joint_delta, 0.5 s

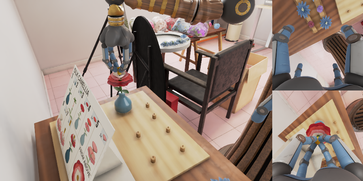R joints 15 16 33 91 -8 -101 -132, 516 -618 243, 5 -4 -100, 11 99 -3, 13, tips 0 -16 178, 16 0 178, 0 17 178, -17 0 178. L joints -80 44 86 103 -45 -102 73, 582 28 341, 0 0 -100, 0 -100 0, 195, tips 0 110 179, 110 0 179, 0 -110 179, -110 0 179. Torso joints 709. Camera 939 -42 601, -55 -62 -56, -72 69 -5

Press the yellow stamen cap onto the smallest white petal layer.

R500497500492502511501487t500518489i475499484m500474484r526501483
